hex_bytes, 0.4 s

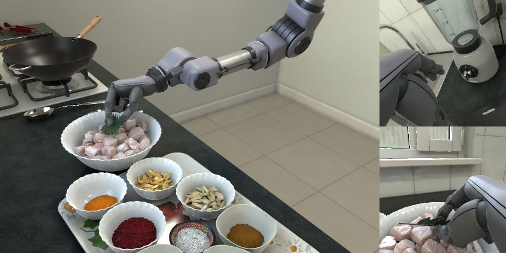R -168 415 730, -29 71 -65, -94 -35 3, 0, tips 15 40 124, 21 54 125, 5 44 66, -12 42 58, -27 39 53. L 302 255 48, -12 99 -7, 23 10 97, 96, tips 15 12 123, 26 -105 124, 5 -106 125, -16 -106 122, -40 -102 103. Camera 508, 1 50 87, 100 -2 0

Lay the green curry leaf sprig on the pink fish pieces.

7B87D8850800800800FEE800800800800800800800800800800800800800800800800800800800800800000800800800800800800800800800800800800800800800
